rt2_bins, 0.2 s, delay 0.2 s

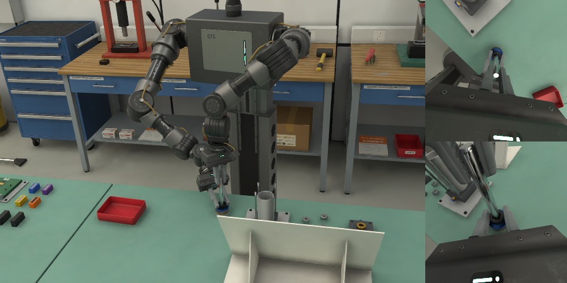R 532 137 44, 59 63 -50, 73 -69 0, 30. L 531 136 142, 0 0 -100, 78 -62 0, 13. Camera 1760 751 1018, -79 -41 -47, -43 90 -6

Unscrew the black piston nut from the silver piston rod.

0 128 128 128 128 128 128 254 128 128 128 128 128 128 255
